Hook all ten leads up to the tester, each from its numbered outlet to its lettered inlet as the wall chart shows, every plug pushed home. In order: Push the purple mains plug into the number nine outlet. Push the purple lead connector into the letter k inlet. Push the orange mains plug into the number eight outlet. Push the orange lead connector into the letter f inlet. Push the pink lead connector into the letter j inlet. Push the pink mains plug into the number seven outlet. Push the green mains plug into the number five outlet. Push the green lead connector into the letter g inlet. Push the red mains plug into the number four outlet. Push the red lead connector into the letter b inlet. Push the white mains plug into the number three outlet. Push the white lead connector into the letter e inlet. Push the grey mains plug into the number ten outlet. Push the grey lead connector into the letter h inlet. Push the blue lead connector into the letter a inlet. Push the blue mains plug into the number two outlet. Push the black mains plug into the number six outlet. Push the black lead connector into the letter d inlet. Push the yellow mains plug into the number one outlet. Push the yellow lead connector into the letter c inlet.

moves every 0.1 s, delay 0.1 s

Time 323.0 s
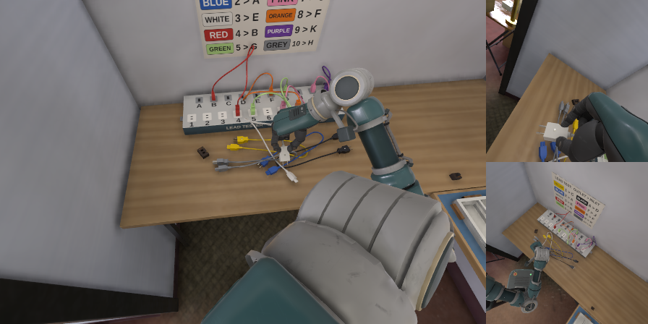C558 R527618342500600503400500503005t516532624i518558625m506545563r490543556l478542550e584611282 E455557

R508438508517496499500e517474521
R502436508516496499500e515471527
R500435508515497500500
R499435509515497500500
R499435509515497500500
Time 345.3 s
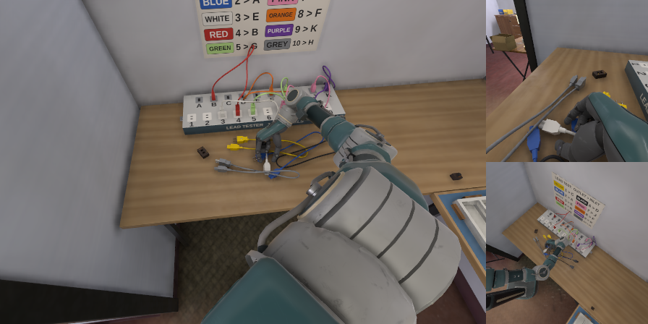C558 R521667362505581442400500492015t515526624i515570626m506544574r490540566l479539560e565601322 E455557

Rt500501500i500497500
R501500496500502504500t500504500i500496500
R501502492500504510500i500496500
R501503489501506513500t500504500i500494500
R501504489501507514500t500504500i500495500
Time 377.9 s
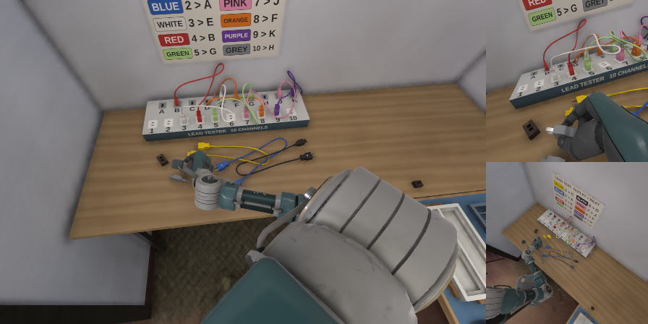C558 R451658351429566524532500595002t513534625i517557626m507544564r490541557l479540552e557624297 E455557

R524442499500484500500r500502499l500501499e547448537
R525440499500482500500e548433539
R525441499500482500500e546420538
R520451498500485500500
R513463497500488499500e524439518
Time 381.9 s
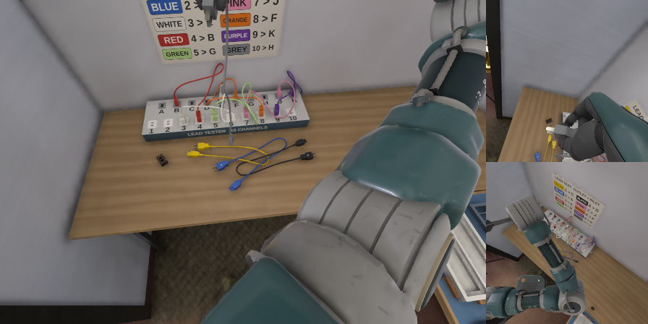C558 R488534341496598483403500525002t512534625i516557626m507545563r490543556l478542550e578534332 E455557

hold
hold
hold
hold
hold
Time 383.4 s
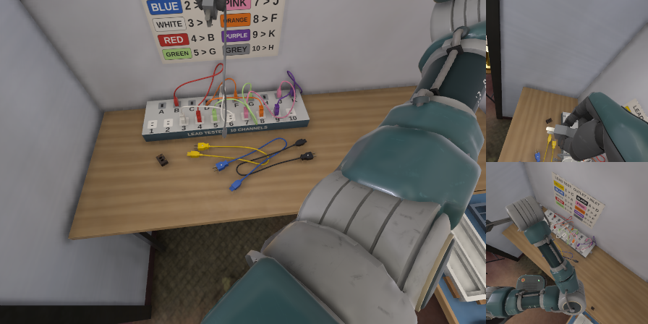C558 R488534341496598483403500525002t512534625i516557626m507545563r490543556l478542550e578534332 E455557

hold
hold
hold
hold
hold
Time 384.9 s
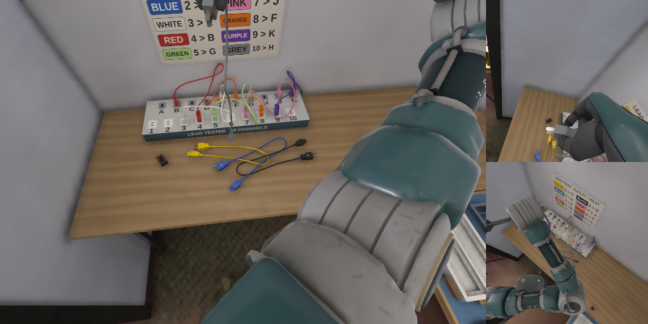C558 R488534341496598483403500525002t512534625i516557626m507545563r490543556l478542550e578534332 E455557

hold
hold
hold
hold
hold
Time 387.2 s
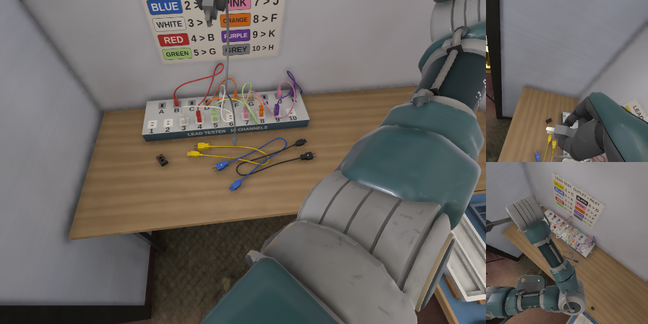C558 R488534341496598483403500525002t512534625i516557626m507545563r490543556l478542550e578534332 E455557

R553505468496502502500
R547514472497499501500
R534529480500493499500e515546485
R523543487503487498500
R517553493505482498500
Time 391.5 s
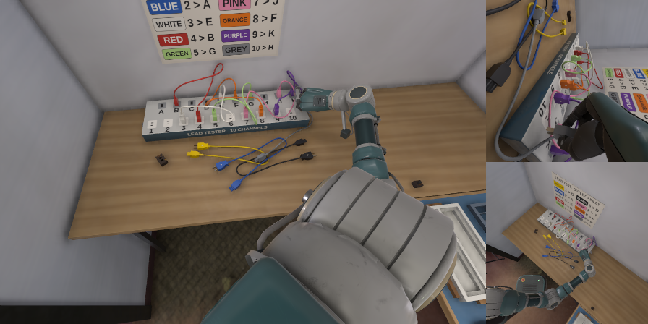C558 R552648411488568573401493490002t512534625i516557626m507545563r490543556l478542550e570614301 E455557

R488511499503502520500
R489504501500501524500
R489502502498500526500
R488503501498500524500
R485501501498500516500
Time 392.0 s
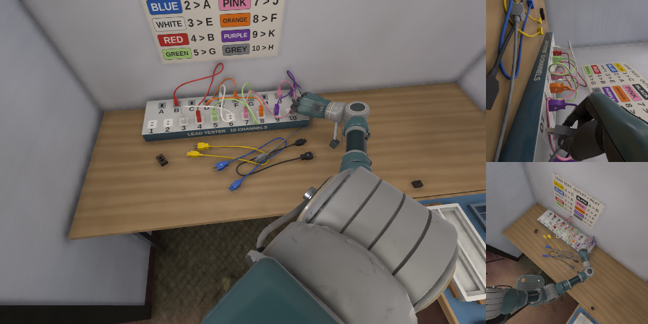C558 R546652411468559574409460493002t512534625i516557626m507545563r490543556l478542550e562618304 E455557

R483500500499500508500
R488500499
hold
hold
hold
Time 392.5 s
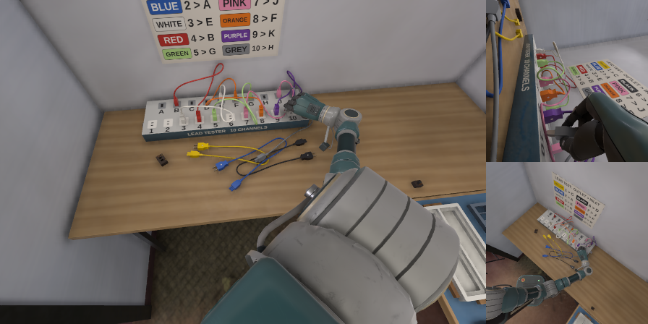C558 R540652412459554573416446494001t509534624i516557626m507545563r490543556l478542550e557618306 E455557

R501497498500500494500
R503494498501500487500
R505494498502500480500
R507495500503500477500
R507497500503500477500t510530487i506471486
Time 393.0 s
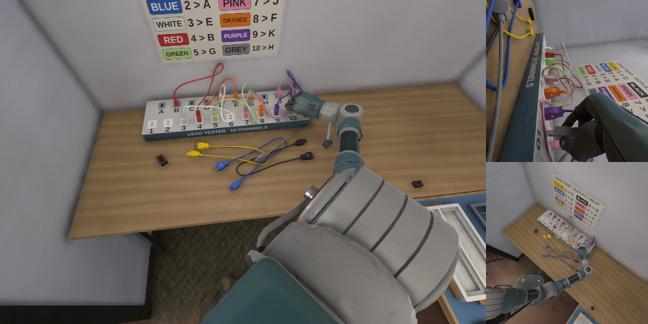C558 R542652412468559574409460493002t510534624i516557626m507545563r490543556l478542550e560619303 E455557

R505499499503500480500
R503499499502500487500
hold
hold
hold
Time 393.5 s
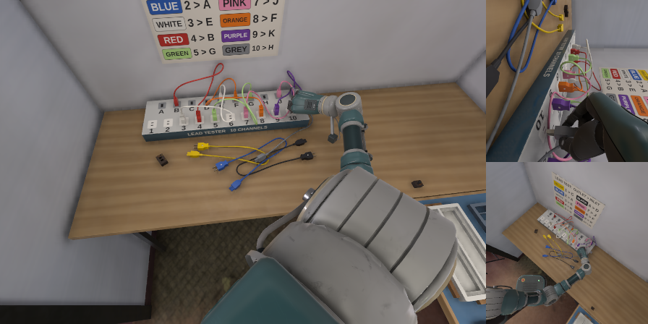C558 R545651413485563577401487491002t511534624i516558626m507545563r490543556l478542550e565618300 E455557

R503501497499501504500
R506502496498501508500
R505503495498501510500
R500502496498501511500
R495502495498500515500
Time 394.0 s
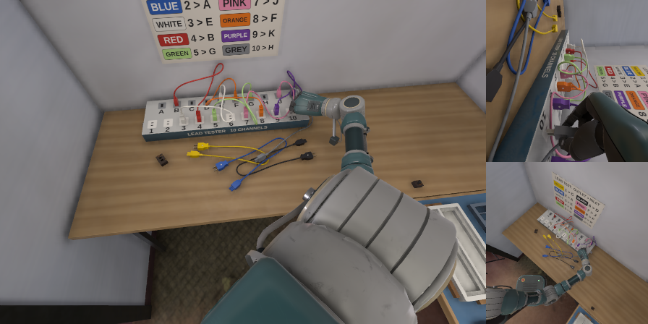C558 R547652412481563575403478493002t511534624i516558626m507545563r490543556l478542550e564618300 E455557

R491501495498500518500
R489501494498500518500
R488501494498500515500
R488500495499500509500
R488500495500500504500t510530487
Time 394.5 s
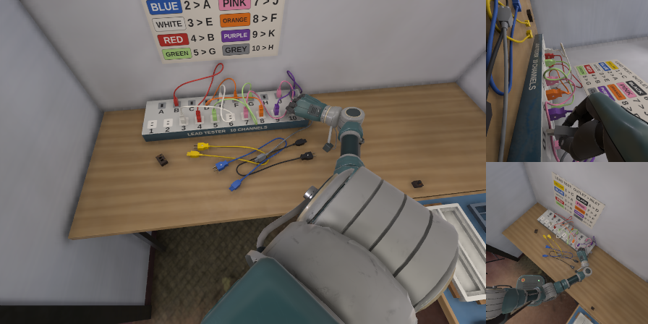C558 R542653409464558573413452495002t511534624i516558626m507545563r490543556l478542550e559620302 E455557

R491499496
hold
hold
hold
hold
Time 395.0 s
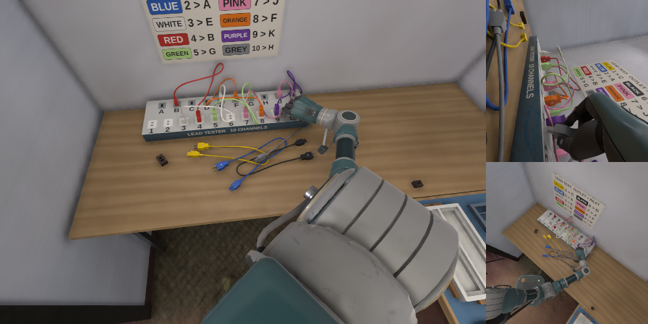C558 R538653408462557573414449495002t514534625i516558626m507545563r490543556l478542550e557622301 E455557

Rt505530487
hold
R502499499
R507498500
R510497501500500496500
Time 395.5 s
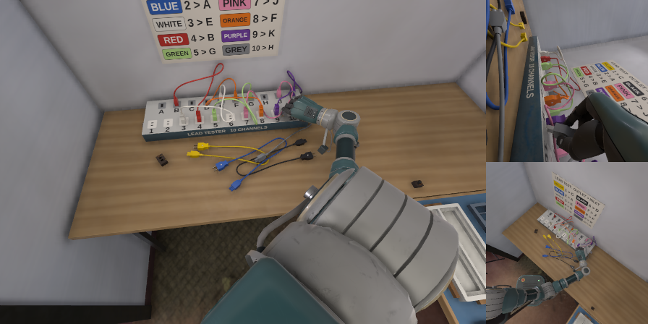C558 R539653408462557573414449495002t515534625i516558626m507545563r490543556l478542550e557622301 E455557

R510496504501500488500
R508495506502500482500t504530487
R507495506503500479500
R505496505503500481500
hold
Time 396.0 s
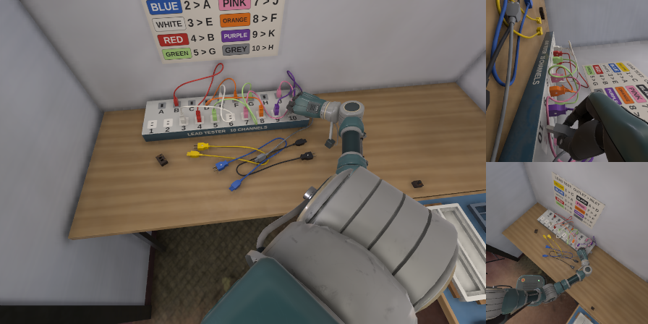C558 R544652411475562574405469494002t515534625i516558626m507545563r490543556l478542550e562619301 E455557

R501499500500500497500
hold
Rt503530487i506470485
hold
R499499498501500499500
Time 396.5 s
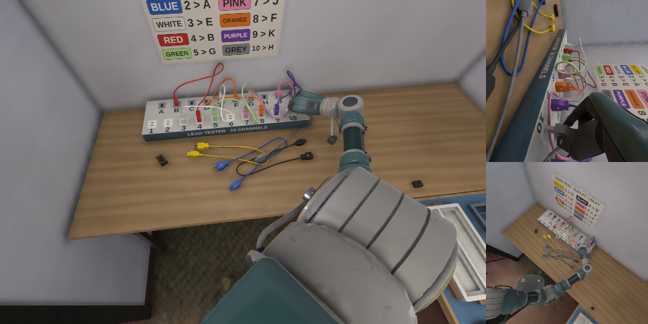C558 R545652412481563575403478493002t514534625i516558626m507545563r490543556l478542550e563618301 E455557

R499499498503498496500
R500499498504496494500
R500499499505495493500
R500500499505494493500
R499500499505494494500
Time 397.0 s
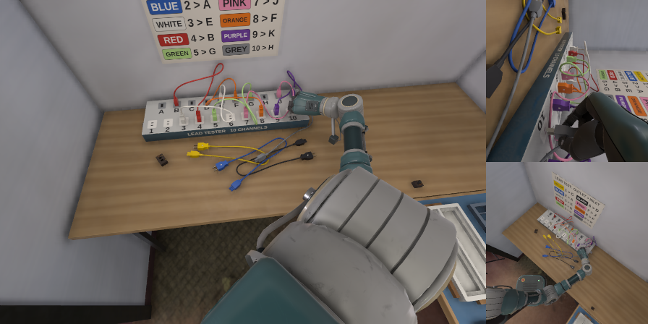C558 R545652412481561577402485488002t512534624i516558626m507545563r490543556l478542550e564618301 E455557

R499499499504496495500
R500500499502498497500
R500501499
R500502499
R499503499
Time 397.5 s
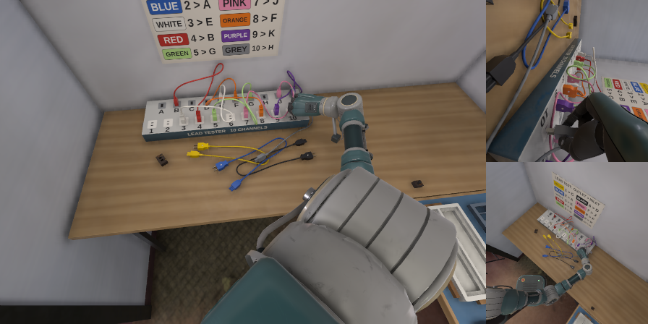C558 R545652412481558579402493481002t512534624i516558626m507545563r490543556l478542550e564617302 E455557

R499503498
R500503498
Rt508529488
hold
hold
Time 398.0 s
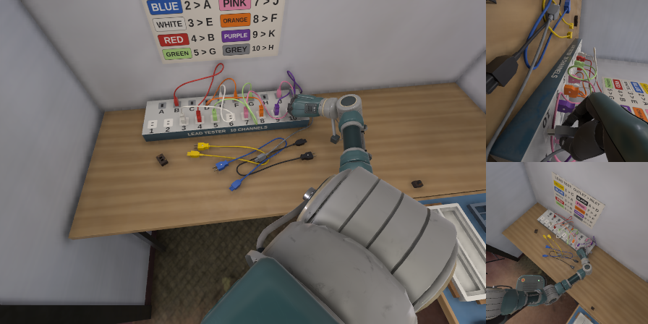C558 R545653413481558579402493481001t510535624i516558626m507545563r490543556l478542550e564618302 E455557

R500501499
R499499499
R499497498
R500496498501500500500
hold
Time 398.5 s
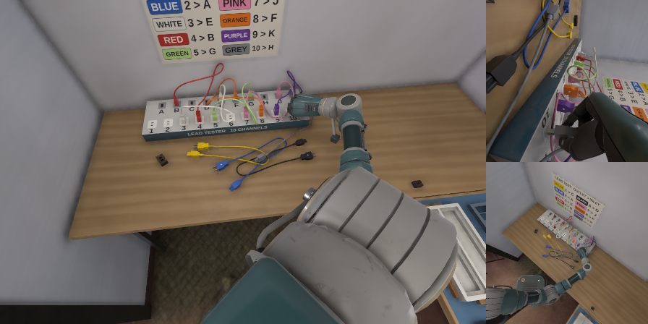C558 R545653413481558579402493481002t511534624i516558626m507545563r490543556l478542550e564618302 E455557

hold
hold
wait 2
Rt509529488
hold
hold
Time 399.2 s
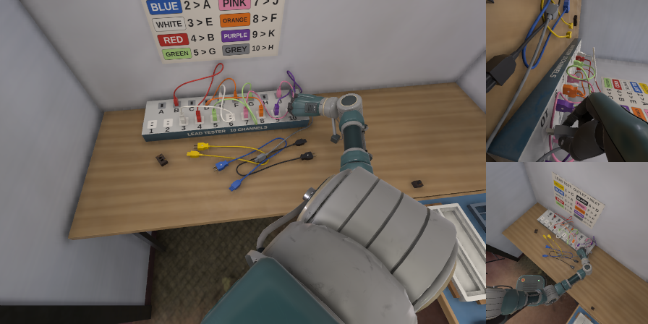C558 R545652412481557580402493481002t512534624i516558626m507545563r490543556l478542550e564618301 E455557

hold
R500499498498502504500
R500498498496505508500
R500498498495507510500t505530487
R500498498495507509500
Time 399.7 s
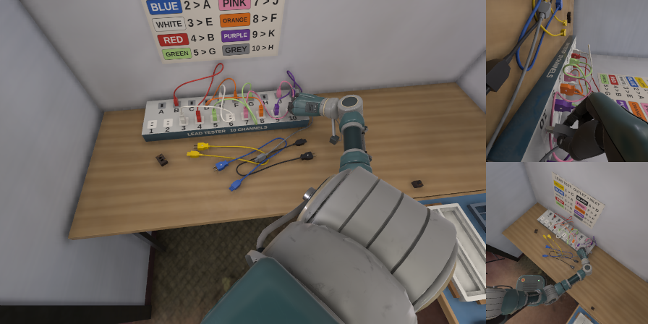C558 R545652412480559578402485486002t515534625i516558626m507545563r490543556l478542550e564618301 E455557

R500499498497504506500
R501500498
R500502499
R500503499
R499503499
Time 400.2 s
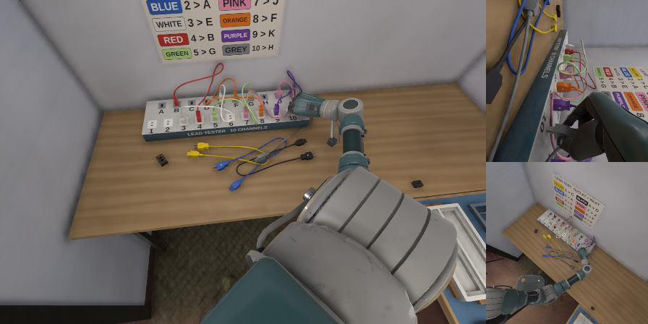C558 R545653412480560577403478492002t514534625i516558626m507545563r490543556l478542550e562619301 E455557

R500504498
Rt505529488
R500504499
hold
hold
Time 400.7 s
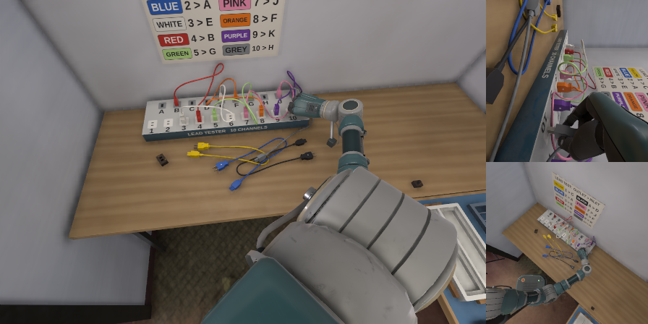C558 R545653412480560577403478491002t513534624i516558626m507545563r490543556l478542550e562619301 E455557

R500502499
R499499499500500500500
R499498499
R499497499
R500497498
hold
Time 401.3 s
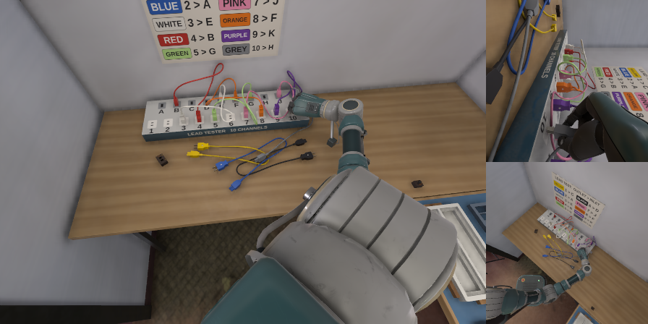C558 R545653412479560577403478492002t513534625i516558626m507545563r490543556l478542550e562619300 E455557

hold
hold
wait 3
R500498501
R500497502
R500498502
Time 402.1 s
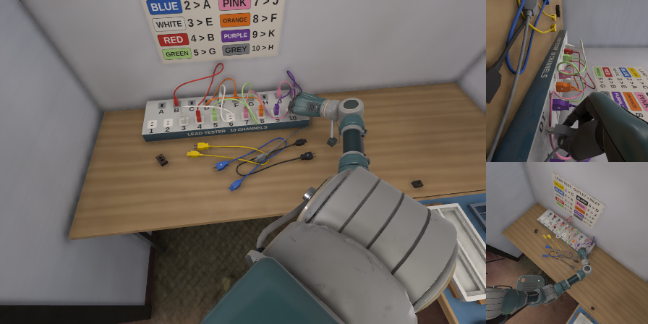C558 R545652412480560577403478491002t513534625i516558626m507545563r490543556l478542550e562619301 E455557

R500500500
R500502499
R500503498
R499503498
R499502498
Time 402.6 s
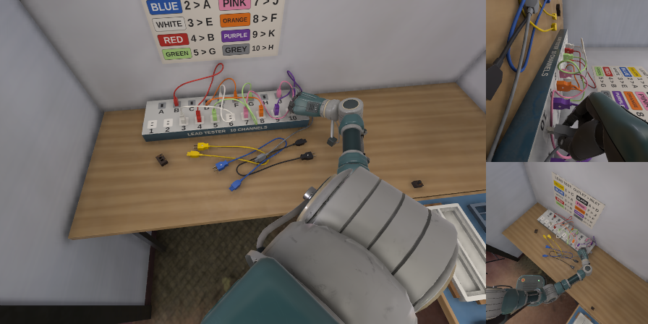C558 R546653413479560577403478491002t513534624i516558626m507545563r490543556l478542550e562619302 E455557

R499502497
R498502496
hold
R499503497
hold
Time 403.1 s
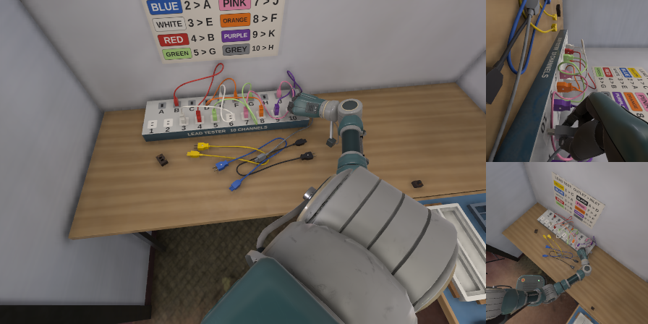C558 R545653412479560578403478491002t511535624i516558626m507545563r490543556l478542550e562619301 E455557

hold
R500501499500500500500
R499499499
R499497499
R499495499
hold
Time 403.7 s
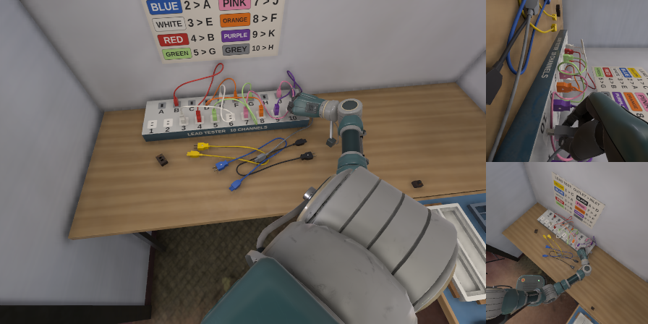C558 R545653412479560577403478491002t511534624i516558626m507545563r490543556l478542550e562619301 E455557

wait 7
R500499499
R500500499
R500501499t508529488
R500502499
R500503499
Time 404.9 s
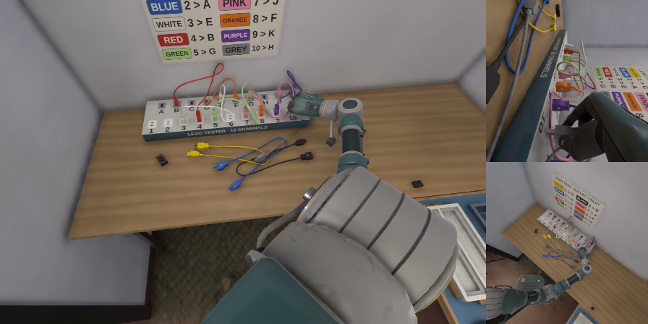C558 R545653412479560578403478491002t512534624i516558626m507545563r490543556l478542550e562619301 E455557

R500503499
R500504498
R500504498
hold
hold
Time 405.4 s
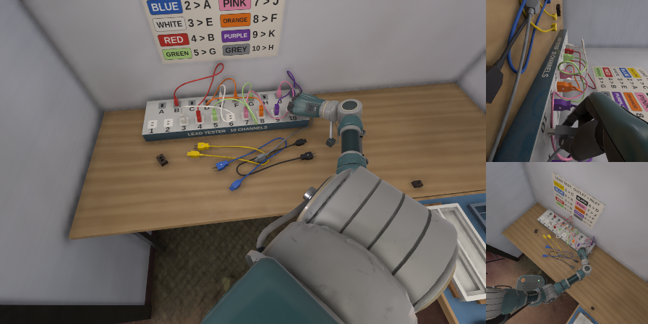C558 R545653413479559578403477491002t511535624i516558626m507545563r490543556l478542550e562619302 E455557

R499501499500500500500
R499499499
R499498499
R499497498
R499497498
hold
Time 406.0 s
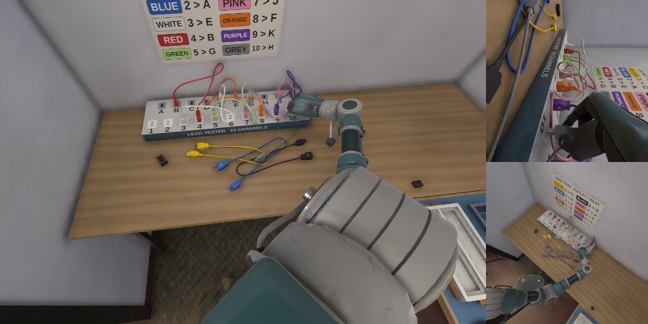C558 R545653413479559578403477491002t512534624i516558626m507545563r490543556l478542550e561619301 E455557

R500498499
R500498499501499500500t509529488
hold
hold
hold
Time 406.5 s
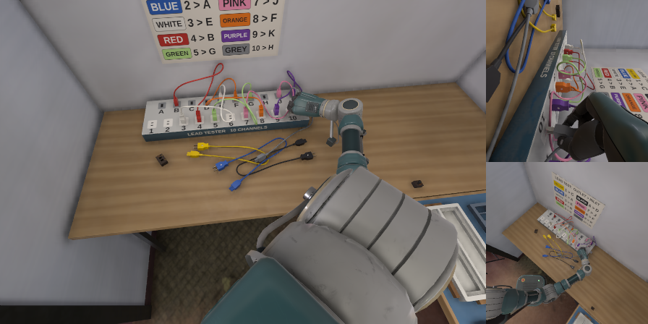C558 R545652413479559578403477490002t514534625i516558626m507545563r490543556l478542550e562619301 E455557

hold
R501499499t504529488
R503498499
R502499498
R501500498
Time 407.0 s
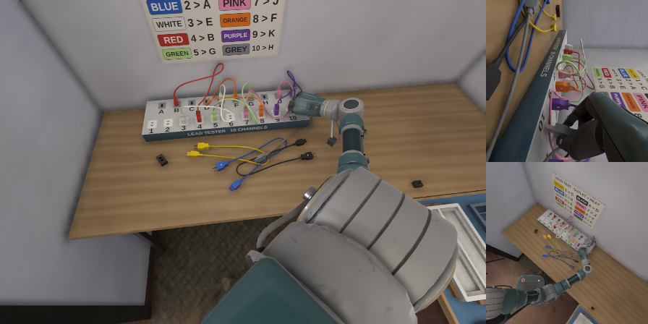C558 R545652413479559578403477490002t515534625i516558626m507545563r490543556l478542550e562619301 E455557

R500502498
R500503499
R499503499t503529488i506469485
R499503499
R498503499
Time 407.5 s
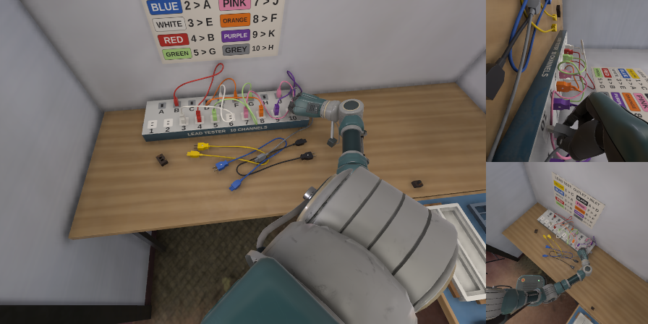C558 R546653413478558578403477490002t514534625i516558626m507545563r490543556l478542550e562619302 E455557

R497503498
hold
R499504499
hold
hold
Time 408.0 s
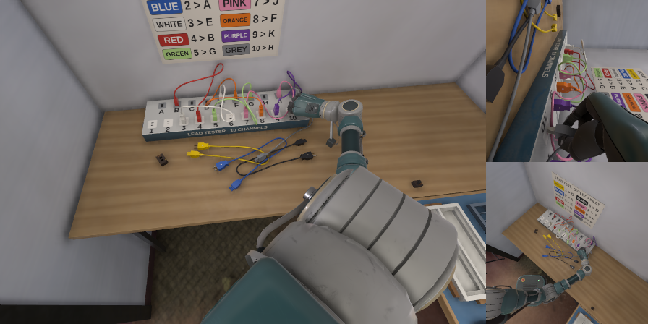C558 R545653413478558578403477490002t513534624i516558626m507545563r490543556l478542550e561619302 E455557

R499502499495499497500t505527489i506470485
R498501500490498494500t505524491i505472487
R497500501488497493500t505522492i505474488
R497500500488496493500t505521493i505475489
R497500500488496493500t506520493i504476489
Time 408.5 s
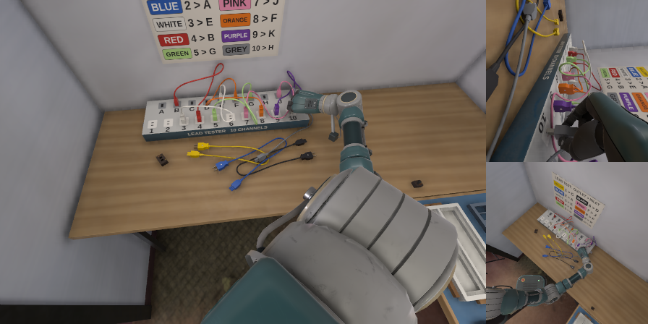C558 R545653413481569570402483490002t511534624i516558626m507545563r490543556l478542550e564616304 E455557

R497500500488497493500i504477490
R497499500488497493500t506520494i504478491
R498499499488497494500
R499499499492498496500t505521493i501480492
R500498498i502480492
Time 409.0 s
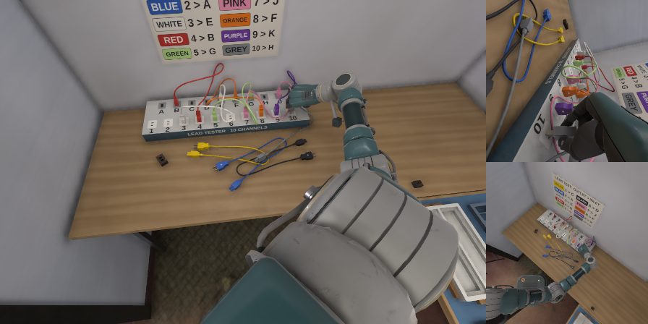C558 R544652413486583554401492487002t511534625i517557626m507545563r490543556l478542550e567609312 E455557

hold
hold
Rt505520493
hold
hold
